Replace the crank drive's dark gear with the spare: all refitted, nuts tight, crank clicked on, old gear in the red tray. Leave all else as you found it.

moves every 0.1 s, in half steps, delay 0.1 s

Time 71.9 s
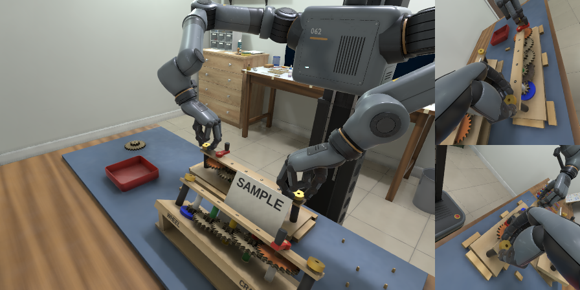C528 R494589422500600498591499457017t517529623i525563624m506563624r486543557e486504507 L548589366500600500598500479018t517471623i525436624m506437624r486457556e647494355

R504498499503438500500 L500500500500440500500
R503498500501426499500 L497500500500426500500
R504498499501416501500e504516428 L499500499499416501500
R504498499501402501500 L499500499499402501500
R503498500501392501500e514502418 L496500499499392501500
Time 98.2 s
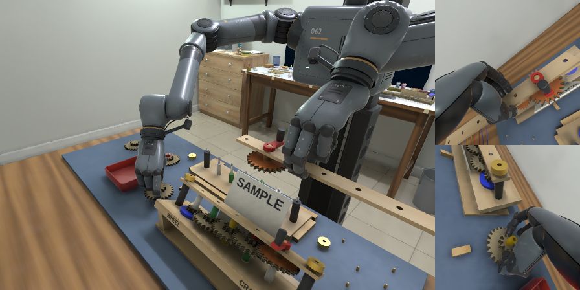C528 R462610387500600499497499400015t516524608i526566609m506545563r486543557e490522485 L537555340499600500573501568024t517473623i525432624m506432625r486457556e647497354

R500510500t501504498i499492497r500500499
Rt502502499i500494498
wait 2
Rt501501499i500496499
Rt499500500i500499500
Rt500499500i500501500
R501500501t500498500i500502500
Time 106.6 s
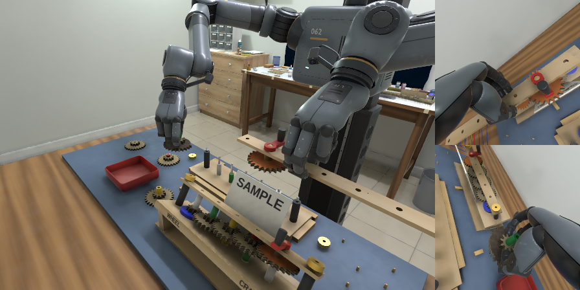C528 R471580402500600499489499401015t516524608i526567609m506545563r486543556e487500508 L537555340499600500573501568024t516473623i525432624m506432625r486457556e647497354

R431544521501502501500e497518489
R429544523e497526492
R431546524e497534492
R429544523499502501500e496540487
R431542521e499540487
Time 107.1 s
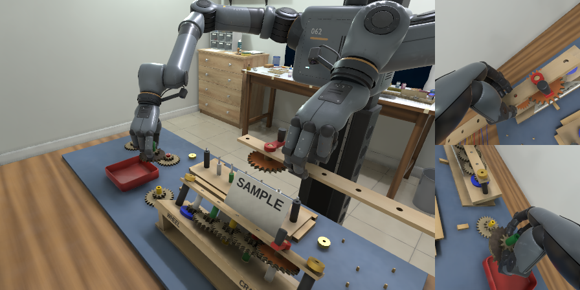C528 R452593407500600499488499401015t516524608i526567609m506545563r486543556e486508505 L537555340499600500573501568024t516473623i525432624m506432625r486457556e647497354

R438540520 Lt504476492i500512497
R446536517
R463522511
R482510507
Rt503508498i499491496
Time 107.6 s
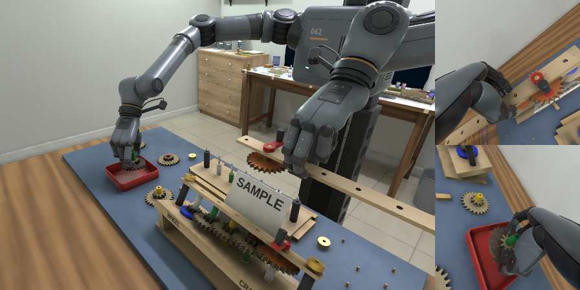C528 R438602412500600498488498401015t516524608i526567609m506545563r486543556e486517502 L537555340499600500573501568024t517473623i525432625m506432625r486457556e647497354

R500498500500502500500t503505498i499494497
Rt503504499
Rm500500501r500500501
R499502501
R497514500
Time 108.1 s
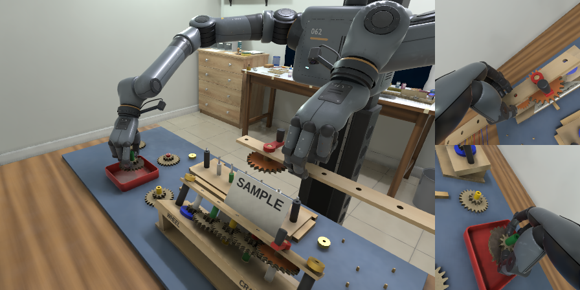C528 R438602412500600499487499401015t518524608i526567609m506545564r486543557e486517502 L537555340499600500573501568024t517473623i525432625m506432625r486457556e647497354

R497528497501500499500
R497534497
R499534499
R500526500
R500516500
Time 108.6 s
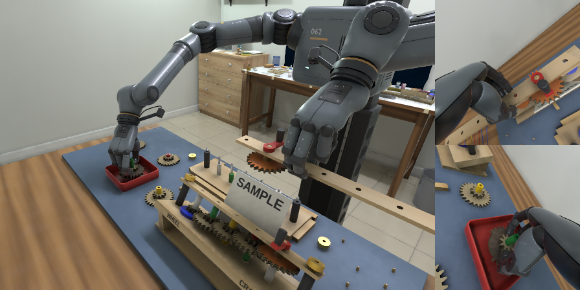C528 R437609411501600499487499401015t518524608i526567609m506545564r486543557e487523499 L537555340499600500573501568024t517473623i525432625m506432625r486457556e647497354

R499506501
R500502500
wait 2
Rt501503499i500496498
Rt500501500i500499500
Rt500499500i500501500
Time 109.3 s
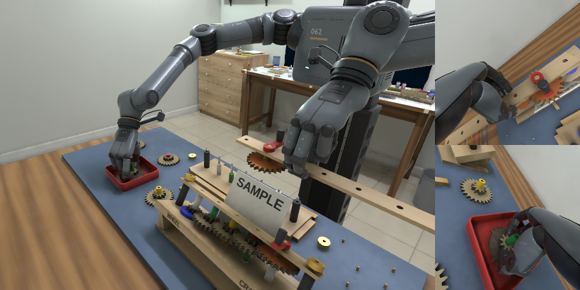C528 R437611412500600499487499401016t518524608i526567609m506545564r486543557e488523498 L537555340499600500573501568024t517473623i525432625m506432625r486457556e647497354

R500498500t500498500i500501500
R500490500t500497500i500502500
R500480500t500497500i500503500
R501478499t500497500i500503500
R500482497499500501500t500499500i500503500m500499505r500499504e497484500
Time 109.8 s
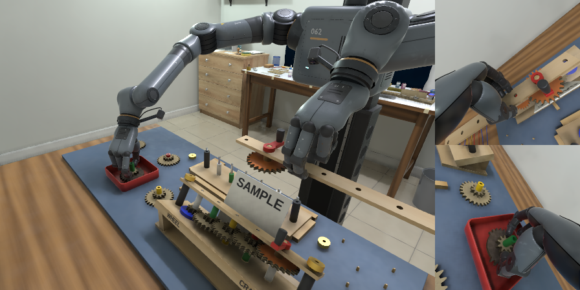C528 R437608411500600499487499401021t517520608i526571609m506545564r486543557e487521499 L537555340499600500573501568024t517473623i525432625m506432625r486457556e647497354

R500490497m500499507r500499505
R499494499m500499507r500499505
Rm500500506r500499505
Rt500501499r500499504
Rr500499503
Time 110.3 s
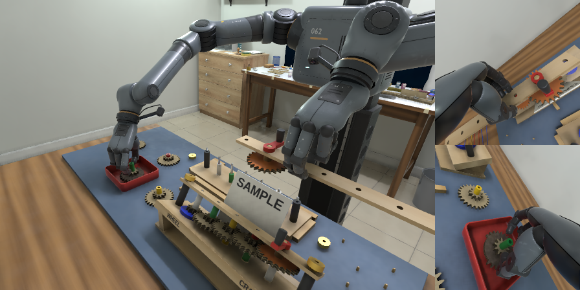C528 R437606411500600499487499401021t517520608i526572609m506544574r487541565e487520499 L537555340499600500573501568024t517473623i525432625m506432625r486457556e647497354

Rm500500501
Rt500503500i500497499m500500501r500500501
R501500499t500508500i499491499
Rt500511500i499488500
Rt500509500i499488500
Rt500506500i500495500
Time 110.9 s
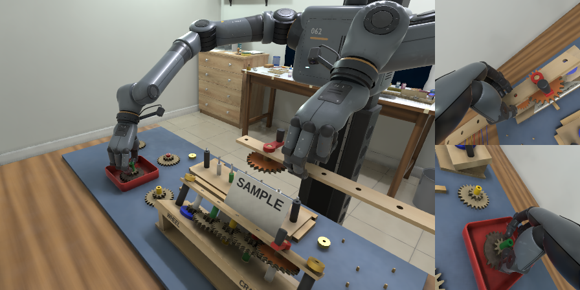C528 R437606411500600499487499401005t517530608i525561609m506544575r487540566e487520499 L537555340499600500573501568024t517473623i525432625m506432625r486457556e647497354

Rt500504500i500496500
Rt500498500i500499500
Rt500494499i500497498m500500499r500500499
Rt501497498i500495497m500500497r500500497
Rt501504498i500493497
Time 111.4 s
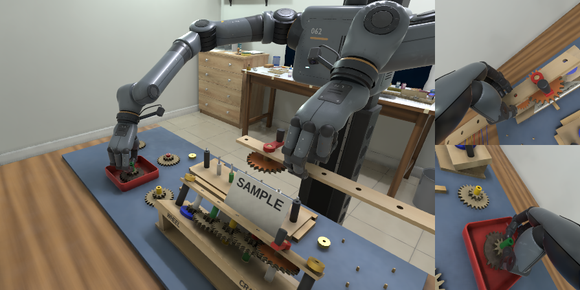C528 R437606411500600499487499401005t518529607i525556608m506544574r487540565e487520499 L537555340499600500573501568024t517473623i525432625m506432625r486457556e647497354

Rm500500497r500500497
Ri499495499m500500497r500500497
Ri499494498m500500497
R500494500501500501500t500505498i499493497m500500497r500500497
R500488503m500500497
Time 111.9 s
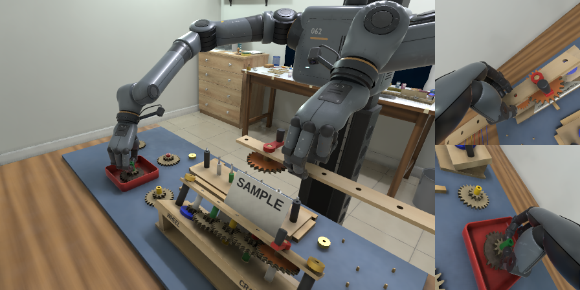C528 R437606411499600499487499401002t517530607i525554609m506544569r487541561e487519499 L537555340499600500573501568024t517473623i525432625m506432625r486457556e647497354

R496478521t501506498m500500497r500501497
R490474547500498500500
R483482571t502505498m500500497r500501498
R480496588500496500500i499494497r500501498
R479502592t501504499m500501498
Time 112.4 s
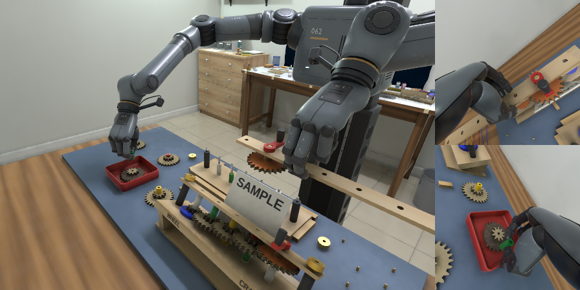C528 R434601425498600499488499401002t517530607i525554609m506544565r487542557e487516511 L537555340499600500573501568024t517473623i525432625m506432625r486457556e647497354

R480504591499498499500i500495498e507494555
R482504583499496499500t501503499r500500501e507494544
R482504581t501502499i500496498m500500502r500500502
R482506578501498499500i500497498m500499503r500499503
R483508576501498499500t501501499m500499504r500499503
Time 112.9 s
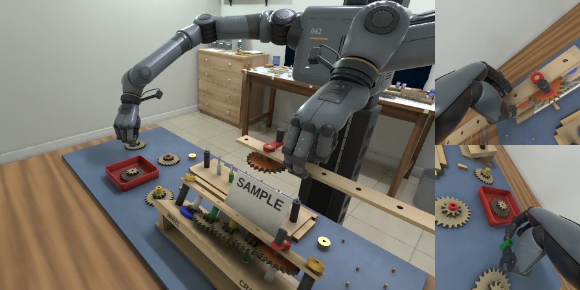C528 R429603448499600499491498400003t517530608i525554609m506544565r487542558e489515524 L537555340499600500573501568024t517473623i525432625m506432625r486457556e647497354

R483506568i500497499m500499504r500499503
R486504557500498500500r500499503
R493502535t501500500i500498499m500500503r500500503
R496502518r500500502
R500500506m500500502r500500502
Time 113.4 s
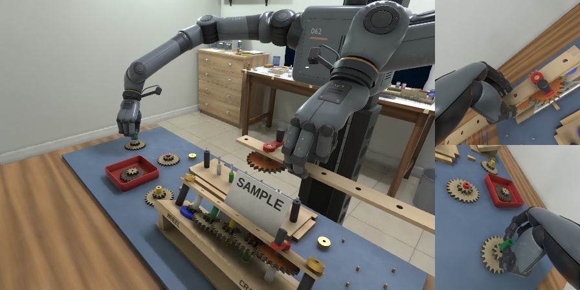C528 R425604460499600498492498400003t518530608i525554609m506544570r487541563e491516529 L537555340499600500573501568024t517473623i525432625m506432625r486457556e647497354

hold
Rm500500501
Rt500501499i500497498
hold
Rm500500499r500500499
Rt501503499i500496498
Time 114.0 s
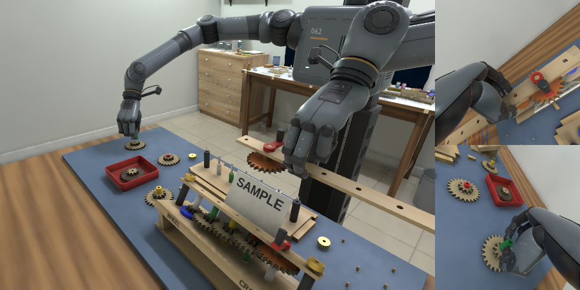C528 R426604460499600499492499400003t517530608i525554609m506544572r487541564e491516529 L537555340499600500573501568024t517473623i525432625m506432625r486457556e647497354

Rt501504498i500495497m500500497r500500497
Rt501505498i500494497m500500497
Rm500500497r500500497
Rt501503499i500495497m500500497r500500497
Rr500501498
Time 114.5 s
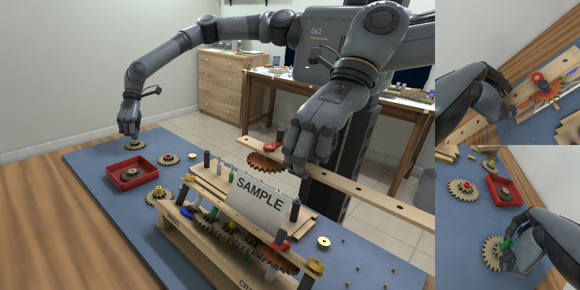C528 R426604460499600499492499400002t517530608i525554609m506544568r487541560e491516529 L537555340499600500573501568024t517473623i525432625m506432625r486457556e647497354

R496504499497502500500t501502499i500496498
R490512499489506500500t501501500i500497499m500500501r500500501
R490518501487506501500t500501500m500500503r500500502
R494516503i500498499r500499503
R497510500t500501499m500500503r500500503
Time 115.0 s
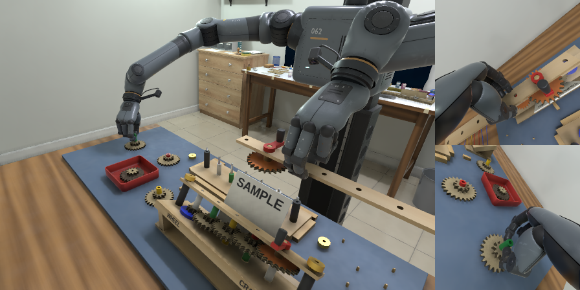C528 R424607460498600492489492401003t517529608i525554609m506544568r487541560e491519529 L537555340499600500573501568024t517473623i525432625m506432625r486457556e647497354

Rm500500503
Rr500500502
R501502501
Ri500497498
hold
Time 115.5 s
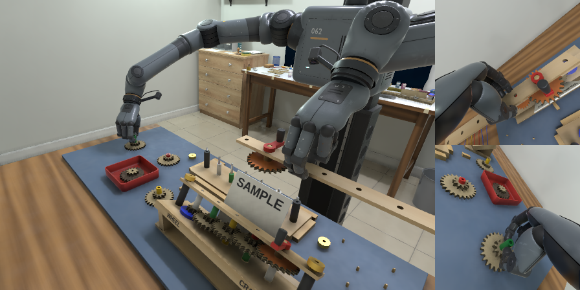C528 R424607460498600492489492401003t517530608i525554609m506544572r487541564e491520528 L537555340499600500573501568024t517473623i525432625m506432625r486457556e647497354

Ri500498500
Rt500500501i500500501
Rt500499500i500501500
Rt500498500i500502500
Rt500497499i500503499
Rt500497500i500503500
Rt500493500i501511500m500500501r500500501
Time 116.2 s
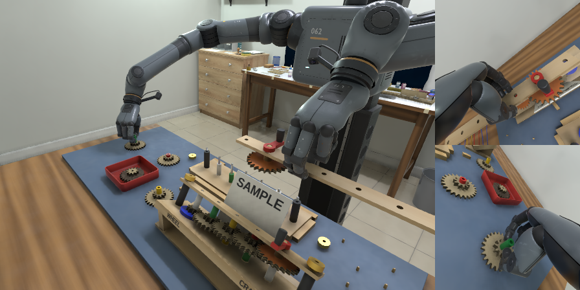C528 R424608460498600492489492401007t517527607i525557609m506544572r487541564e491520528 L537555340499600500573501568024t517473623i525432625m506432625r486457556e647497354

Rt500489500i501516500m500500502r500500502
Rt501488502i502517500m500500503
Rt501493501r500500502
R499500501503500500500t500499500
R501498504510500499500
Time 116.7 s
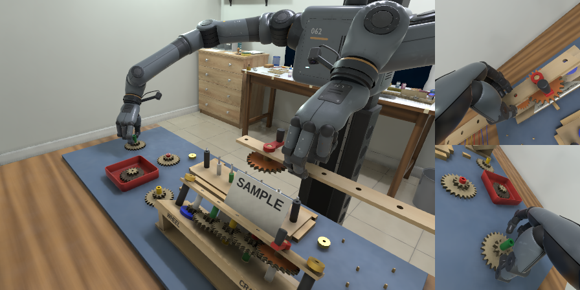C528 R424608460498600493489492401029t517514609i527576609m506543575r487541566e491520528 L537555340499600500573501568024t517473623i525432625m506432625r486457556e647497354

R501502504513500499500
R500512503
R501520501
R501522501
R500516500e496502487
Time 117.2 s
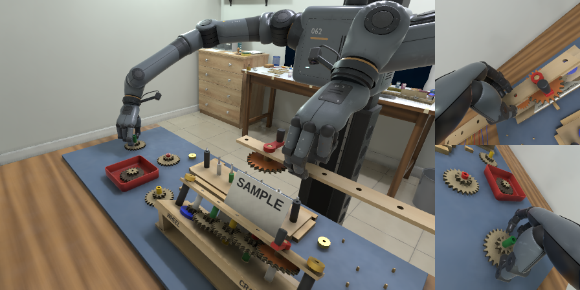C528 R424610461499600499489499401028t517516608i527577609m506544575r487541566e490521526 L537555340499600500573501568024t517473623i525432625m506432625r486457556e647497354

R500510500e497500492
hold
hold
R500504500t501500500
hold
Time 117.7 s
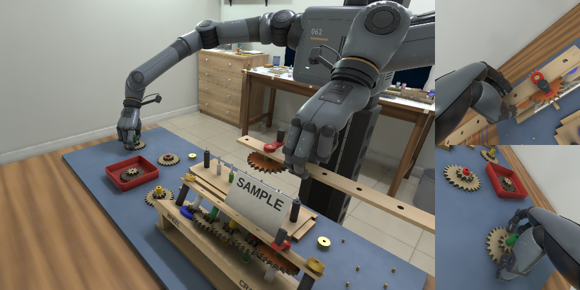C528 R424612461499600499489498401027t517516608i527577609m506544575r487541566e490521525 L538555340499600500573501568024t517473623i525432625m506432625r486457556e647497354

hold
Rt500506500i499494500
Rt500511500i499489500
Rt500512500i499488500
Rt500505500i500495500
Rt500495500
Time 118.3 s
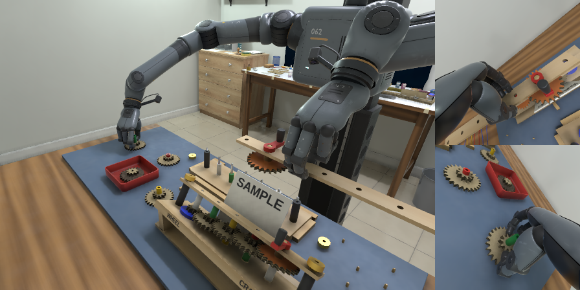C528 R424612461499600499489499401015t517523608i526567609m506544575r487541566e490521525 L538555340499600500573501568024t517473623i525432625m506432625r486457556e647497354

Rt501498499i500497498m500500499r500500499
Rt501502498i500493497m500500497r500500497
Rt501507498i500492497
Rm500500497r500500497
Rt501508498i499490497m500500497r500500497
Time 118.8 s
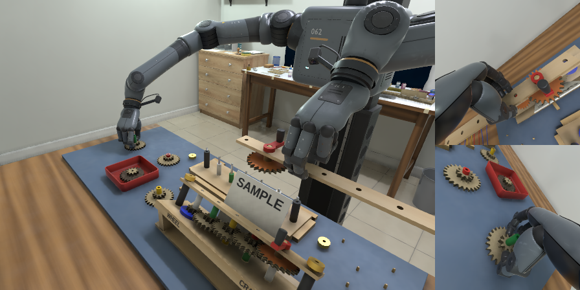C528 R424612461499600499489499401016t517523607i526566609m506544572r487541564e490521525 L538555340499600500573501568024t517473623i525432625m506432625r486457556e647497354

Rm500500497
Rm500500497r500500497
R500498500m500500497
R504490496m500500497r500501497
R524476482
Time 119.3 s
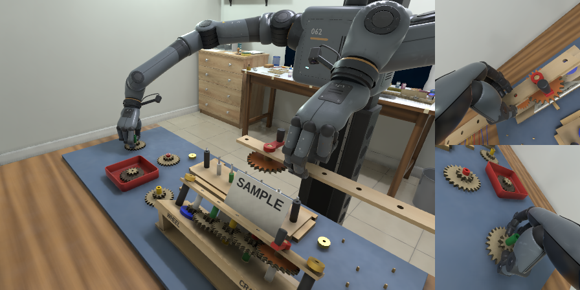C528 R424612461499600499489499401015t517523608i526566610m506544567r487541560e490520526 L537555340499600500573501568024t517473623i525432625m506432625r486457556e647497354

R549464465t501506498i499491496m500500497r500501498
R569460450500498500500t501502498i500493497r500501498
R581462442t501504498m500501498
R583468439501498499500i500492496
R582470438t501506498i499491496e501460499
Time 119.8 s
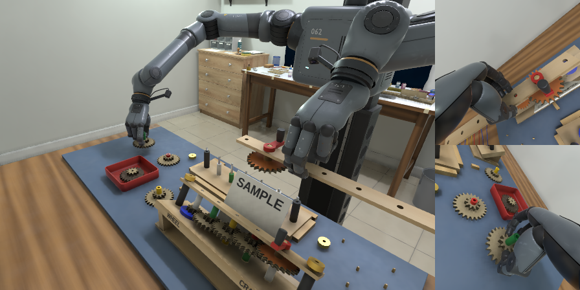C528 R440603449499600499490499400015t517523608i526567610m506544564r486543557e491509531 L538555340499600500573501568024t517473623i525432625m506432625r486457556e647497354

R582468438499498499500i499490495e500464494
R585466438499496499500t501507497
R586468439
R583468439
R585470438499498499500t501506498i499491496
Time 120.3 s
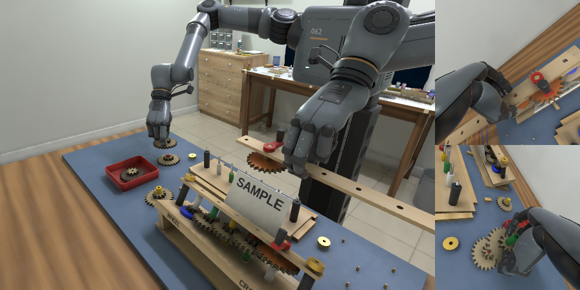C528 R463594432499600499492499400015t517523608i526566610m506545563r486543556e491502529 L537555340499600500573501568024t517473623i525432625m506432625r486457556e647497354

R585472438t501506497i499490495
R585480438500498500500t501507497
R586490436500498500500
R588496435t501505498i499491496e486524458
R588498435499498499500t502506497i499490495e487526448
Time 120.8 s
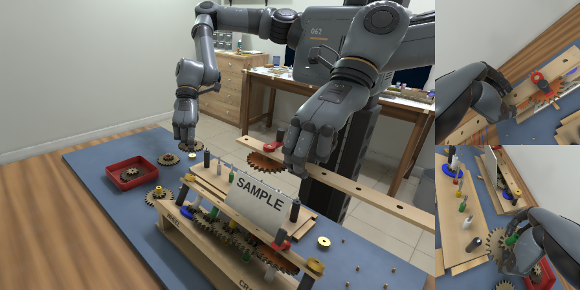C528 R486589415499600500494499400015t516524608i526566609m506545563r486543556e488507521 L537555340499600500573501568024t517473623i525432625m506432625r486457556e647497354

R588498435t502503498i500493497
R588500435500498500500
R588498435499496501500t501501498i499494497
R586498436
R586500436e504528422
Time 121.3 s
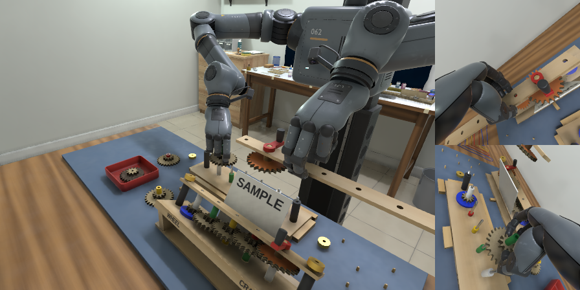C528 R510588397499600499496499400016t517523608i526566609m506545563r486543556e486516504 L537555340499600500573501568024t517473623i525432625m506432625r486457556e647497354

R585500438500498500500t501502499i500495498m500500501r500500501
R572504448t501503499i500494498
R552508462
R531506477t501504498m500500499r500500499
R514502491i499493497
